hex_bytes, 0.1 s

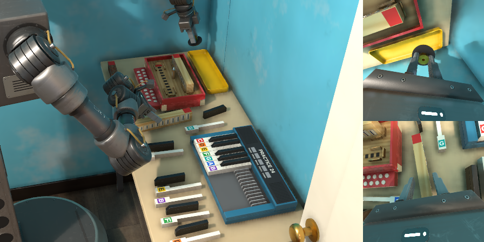R -53 1170 1489, 60 76 25, 39 0 -92, 46. L 89 1085 1903, 30 95 13, 20 -19 96, 25. Base. Camera 1223, 2 62 78, 100 -4 0

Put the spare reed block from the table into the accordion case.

7C87FE83D800800800957800800800800800800FFF800800800
